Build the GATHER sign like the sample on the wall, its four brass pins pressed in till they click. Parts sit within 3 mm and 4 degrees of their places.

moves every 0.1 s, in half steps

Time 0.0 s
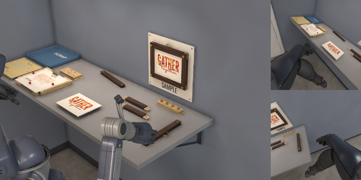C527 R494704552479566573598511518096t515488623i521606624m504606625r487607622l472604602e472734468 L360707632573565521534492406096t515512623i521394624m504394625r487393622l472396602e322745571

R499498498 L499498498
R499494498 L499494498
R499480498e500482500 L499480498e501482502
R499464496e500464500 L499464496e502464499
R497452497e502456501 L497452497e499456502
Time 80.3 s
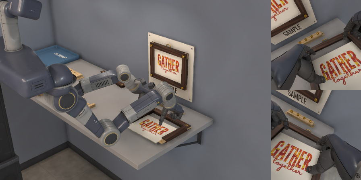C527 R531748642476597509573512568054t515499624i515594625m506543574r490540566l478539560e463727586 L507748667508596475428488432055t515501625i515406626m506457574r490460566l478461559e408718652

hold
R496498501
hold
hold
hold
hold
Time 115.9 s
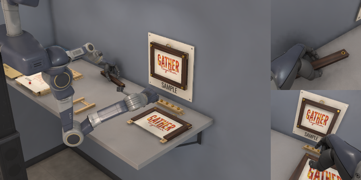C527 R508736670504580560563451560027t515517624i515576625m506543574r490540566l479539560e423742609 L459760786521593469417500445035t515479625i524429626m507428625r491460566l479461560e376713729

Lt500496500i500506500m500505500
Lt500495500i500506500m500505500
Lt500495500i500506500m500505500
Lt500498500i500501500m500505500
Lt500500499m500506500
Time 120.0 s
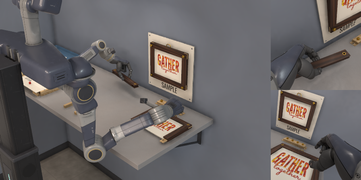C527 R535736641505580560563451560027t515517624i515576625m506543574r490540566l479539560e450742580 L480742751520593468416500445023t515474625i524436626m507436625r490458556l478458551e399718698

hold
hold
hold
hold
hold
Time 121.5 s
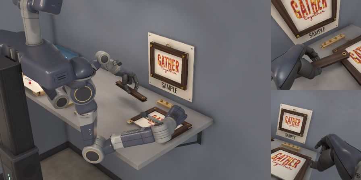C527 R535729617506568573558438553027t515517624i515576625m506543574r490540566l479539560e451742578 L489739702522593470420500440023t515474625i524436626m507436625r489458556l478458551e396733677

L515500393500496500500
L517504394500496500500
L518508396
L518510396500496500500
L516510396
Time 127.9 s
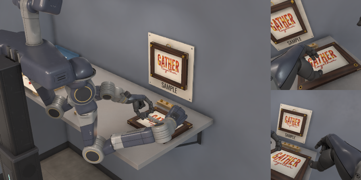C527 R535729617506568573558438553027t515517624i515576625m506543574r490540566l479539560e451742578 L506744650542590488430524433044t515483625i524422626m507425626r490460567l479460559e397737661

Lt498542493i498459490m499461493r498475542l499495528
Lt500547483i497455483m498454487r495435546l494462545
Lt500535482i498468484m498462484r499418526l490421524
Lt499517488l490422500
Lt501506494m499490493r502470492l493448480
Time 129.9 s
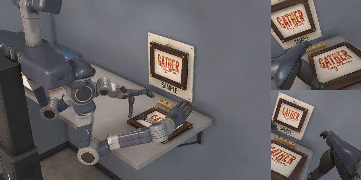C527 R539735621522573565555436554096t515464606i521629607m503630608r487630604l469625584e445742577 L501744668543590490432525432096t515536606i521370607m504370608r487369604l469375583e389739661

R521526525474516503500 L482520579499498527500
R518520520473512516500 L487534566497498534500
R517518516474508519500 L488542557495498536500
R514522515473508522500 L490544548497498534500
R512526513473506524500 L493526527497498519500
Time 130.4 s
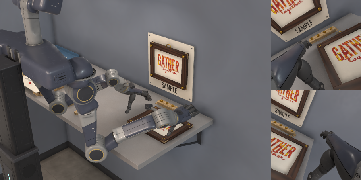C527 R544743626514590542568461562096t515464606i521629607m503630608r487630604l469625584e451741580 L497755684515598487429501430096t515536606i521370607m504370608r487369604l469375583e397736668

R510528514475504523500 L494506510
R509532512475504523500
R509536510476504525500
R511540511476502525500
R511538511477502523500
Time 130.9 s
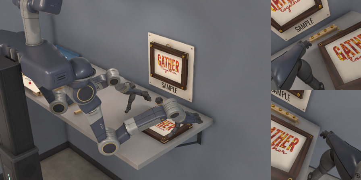C527 R547752628494598521575491565096t515464606i521629607m503630608r487630604l469625584e464738586 L497755685514598486429500430096t515536606i521370607m504370608r487369604l469375583e398735669

R504520507485502512500
R499504502495500503500
hold
hold
R496516501 L499518496501500502500
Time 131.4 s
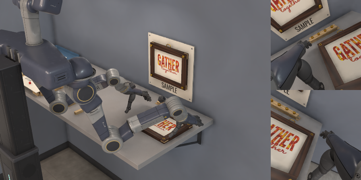C527 R548756629488598515576500565096t515464606i521629607m503630608r487630604l469625584e467736588 L497755685514598487429501430096t515536606i521370607m504370608r487369604l469375583e398735668

R495534505 L502538493
R493538506 L504540493499502502500
R493530506 L503532495
R491516506 L502518493
R489504507 L504504491
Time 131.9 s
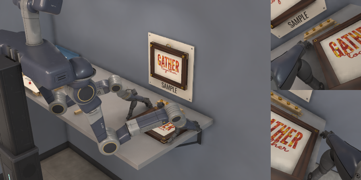C527 R546764631488598515576500565096t515464606i521629607m503630608r487630604l469625584e463738587 L498764683512598486428499430096t515536606i521370607m504370608r487369604l469375583e397736667

R491498506 L504498493
R491498506 L504498493
R491498506 L504498493
R493498506t500503503i500497502m501497502r500497503l501498502 L503498495t500497503i500503503m500503503r500503503l501502503
R495496503t501505504m501498501 L501496496t500495504i500503502m500502501
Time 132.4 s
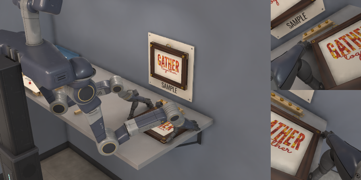C527 R545764632488598515576500565096t514464607i520629608m504629609r487629606l470623586e462738587 L500764681512598486429499430096t514536607i520371608m504371609r488370606l469376584e398735667

Rt501512509i500493504m500496502 Lt501488508i500507504m500504502
R496496501t502520512i500489506m500494502 Lt502480512i500511506m500506502
Rt502519511 L498496499t502481511i501510506
R501496498t502515507i501492504m500495502 L494496502t502485508i501508505
R504498493t502508504i501496503m500498502 L491498506m500502502
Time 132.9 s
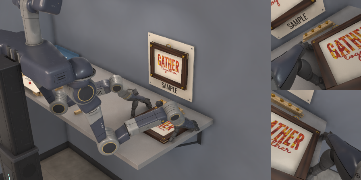C527 R545763632488598515576500565096t515483618i520617614m504622612r487627607l471621589e463738587 L499763681512598486428499430096t515517619i520383615m504377611r488372607l470377586e398735667

R506500490t501500500i501502500m500501501r500501499l499503497 L489500511t501500500i501499500m500499501r500499499l500500499
R508500490t500487493i501509496m500506498r500502498l499504496 L489500511t500513493i501491495m500495498r500498498l500499498
Rt499481488i501513493m500508496r500503497l499504495 Lt499520487i501487492m500492496r500497497l500498497
Rt499482487i501510493 L497500503t499519487
R498498499t500490492m500504497
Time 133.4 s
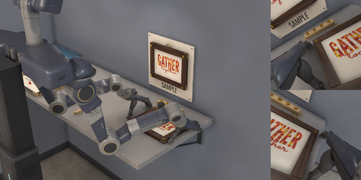C527 R547763631488598515576500565096t515465607i521629608m504629609r487630604l469625584e464738587 L498763683512598486428499430096t515534608i521371608m504370609r487369605l469375583e397736667

Rt500497497 Lt500504497
R498494499 L498494499
R498470501 L498466499e509494512
R498444501 L496436501501500498500e517490518
R497434505 L486424508503500495500
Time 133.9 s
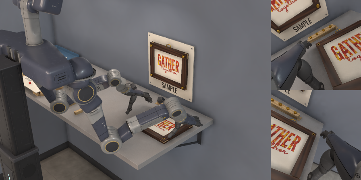C527 R547755631488598515576499565096t515464606i521630607m504631608r487631604l469625583e466737588 L498754684513598487428500430096t515536606i521371607m504370608r488369604l469375583e398735669

R498436515 L474428517502500491500
R498442540 L453440533506502482500
R499452558 L432456547509502471500
R497472544 L421466554510504466500
L420472557510506466500
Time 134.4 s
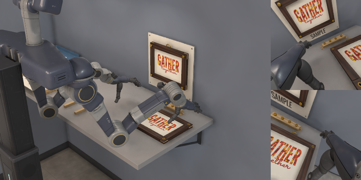C527 R547744641488598514576500565096t515464606i521630607m504631608r487631604l469625583e472733594 L483740695536593493429522433096t515536606i521371607m504370608r488369604l469375583e384740665

L422478556510506468500
L424482556510506468500
L424490556510508468500
L424496558512508468500
L424498558512508468500
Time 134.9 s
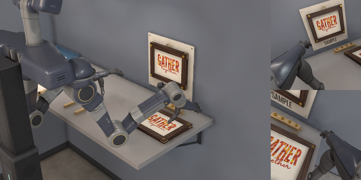C527 R547744640488598515576500565096t515464606i521630607m504631608r487631604l469625583e472733594 L462736712562578498436549441096t515536606i521371607m504370608r488369604l469375583e368742646

L430500554511508470500
L457500532507506480500
L486498508
hold
hold
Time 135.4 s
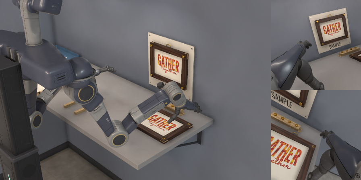C527 R547744640488598515576500565096t515464606i521630607m504631608r487631604l469625583e472733594 L455736718571570499441559445096t515536606i521371607m504370608r488369604l469375583e367742642

hold
hold
L499500498
L499500496
L499500496
hold
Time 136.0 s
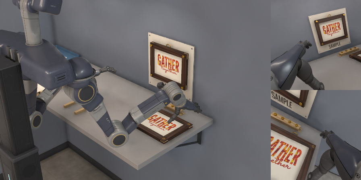C527 R547744640488598515576500565096t515464606i521630607m504631608r487631604l469625583e472733594 L455736717571571499441559445096t515536606i521371607m504370608r488369604l469375583e367742642

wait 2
Rt500500501i500499502m500499501
Rt500505505i498494506m500485506r500491505l500499502
Rt502512511i495485513m500441502r500458511l501482515
Rt502518514i494479514m501421478r501420489l506440519
Rt502519512i496481511m502433462r502422466l509419492
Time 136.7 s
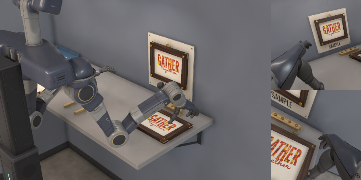C527 R547744640488598515576500565096t517474616i517618618m504577611r486588614l471604600e472733594 L455736717571571499441559445096t515536606i521371607m504370608r488369604l469375583e367742642

Rm502468466r503452456l508435461
Rt498507503m501491484r502485471l504469459
Rt498503501m501498494l501496479
Rm500499497l501500497
Rt500502500i500497501r500500496l501500497
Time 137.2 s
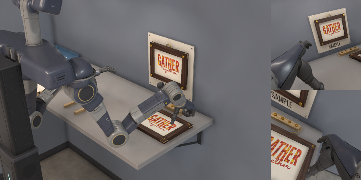C527 R547744640488598515576500565072t515488623i515606624m506544575r490540570l479539563e472733594 L455736717571571499441559445096t515536606i521371607m504370608r488369604l469375583e367742642

R499498525506500492500t500509502i500485502
R498500569516498481500t500511501i500483499l500500497
R497504596517498479500t500514500i500486496
R499508604514498484500t500512495i500489486
R501514605509496494500t500512489i501489484
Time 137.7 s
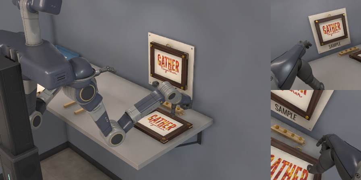C527 R547745662500597526574482565043t516505622i515583617m506544575r490540567l479539560e468734596 L455736717571571499441559445096t515536606i521371607m504370608r488369604l469375583e367742642

R506520606500496506500t500512483i501489487
R507528604490498515500t500511486i501490494
R507536602483498521500t501512492i501490499
R504528576484498517500t501511497i500495500
R500510531t501505499i501496500
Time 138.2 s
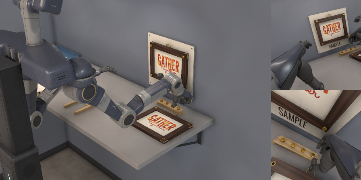C527 R549753687486598515573500568018t517523607i517569608m506544575r490540567l479539560e479721611 L456737717571571499441559445096t515536606i521371607m504370608r488369604l469375583e367742642

R499500502i500498500
hold
Rt500502500
Rt500501500i500498500r500500499
Rt500505499i501494498m500500498r500501498l500500498
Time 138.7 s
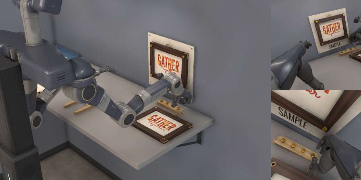C527 R549753687486598515573499568016t517525606i517567608m506544575r490540566l479539560e479720611 L455736717571571499441559445096t515536606i521371607m504370608r488369604l469375583e367742641

R499500498t500502499i500498499m500500499r500500499l501500500
Rt501501500i500502500
Rt500500501m500500501r500500501l500500501
R499498498
hold
R499500498
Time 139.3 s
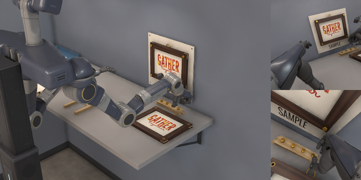C527 R549753687486598515573499568014t517527606i517568607m506544574r490540566l478539560e479720611 L455736717571571499441559445096t515536606i521371607m504370608r488369604l469375583e367742641

R499512498501500502500
R497524497
R497526497
R499522498
R499516498
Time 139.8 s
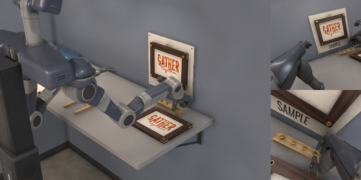C527 R549759687485598515573500568014t517527606i517568607m506544574r490540566l478539560e479721611 L455736717571571499441559445096t515536606i521371607m504370608r488369604l469375583e367742641

R499508498
R498502499
hold
Rt500504500i500496500
Rt500505500i500495500
R499500498
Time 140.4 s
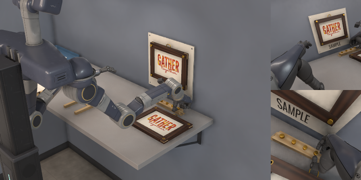C527 R549760687486598516573500568012t517528606i517566608m506544574r490540566l478539560e479721610 L455736717571571499441559445096t515536606i521371607m504370608r488369604l469375583e367742641

Ri501495500
Ri500495500
Rt500502500
Rt500503500i500495500
Rt500503500i501495500
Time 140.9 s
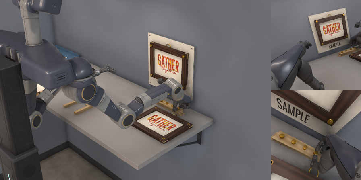C527 R549760687486598516573500568005t517532607i518560608m506544574r490540566l478539560e479721610 L455736717571571499441559445096t515536606i521371607m504370608r488369604l469375583e367742642

Rt500499500i500499500
Rt501503498i501497498m500500499r500500499l501500499
Rt501507496i501493495m500500497r500500497l501500497
Rt501506497i501495497
Rt500504498m500500497r500500497
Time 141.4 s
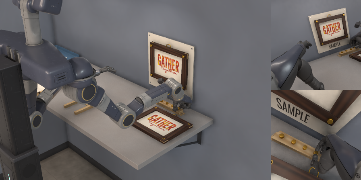C527 R549760687486598515573500568002t518533606i518558607m506544572r490540564l479539558e479721610 L455736717571571499441559445096t515536606i521371607m504370608r488369604l469375583e367742642

Rm500500497r500500497l501501497
R498498499t500504499m500500497
Rm500500497r500500497
Rm500500497r500501497l500500498
R498490499
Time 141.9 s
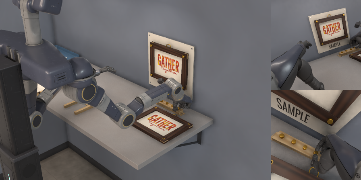C527 R549760687486598516573500568002t518534606i519558608m506544567r490540560l479540554e479721610 L455736717571571499441559445096t515536606i521371607m504370608r488369604l469375583e367742641

R498482499m500500497r500501497l500500498
R499476498
R499470496
R504458478m500501498r500501498l500501499
R511450458
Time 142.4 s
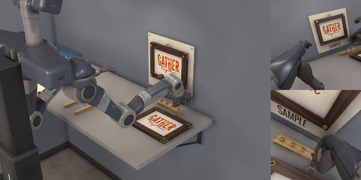C527 R549753685486598516573500568002t518534606i519558608m506544564r490541557l479540552e479721610 L455736717571571499441559445096t515536606i521371607m504370608r488369604l469375583e367742641

R518462429
R525478406501500498500i501494497r499502499l500501499
R530494397503500497500t500506497i501493497
R530504397501500498500t500507497i501492496
R529512399501500498500t500506498i501493497
